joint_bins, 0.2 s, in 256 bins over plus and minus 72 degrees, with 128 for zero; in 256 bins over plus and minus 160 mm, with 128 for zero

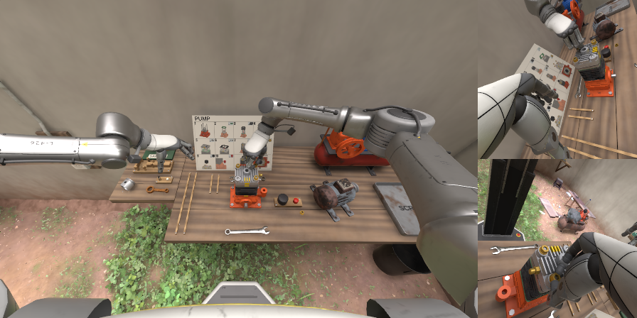R joints 72 38 -74 84 118 -75 -83, 591 -65 217, -1 0 -100, -71 71 1, 2, tips 17 37 122, 19 64 124, 7 47 77, -11 44 69. L joints 69 80 -91 129 60 -30 26, 549 235 280, 0 0 -100, -62 79 0, 104, tips 9 10 133, 25 -111 135, 7 -113 136, -11 -113 132. Torso joints 844. Base. Head 0 49. Camera 136 2 780, 66 0 -75, 0 -100 0

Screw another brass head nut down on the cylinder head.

126 139 123 147 115 158 170 1 129 129 128 128 128 128 128 128 127 128 128 126 128 128 128 128 128 128 128 254 128 128 128 128 128 128 128 128 128 128 128 128 128 128 128 128 128 128
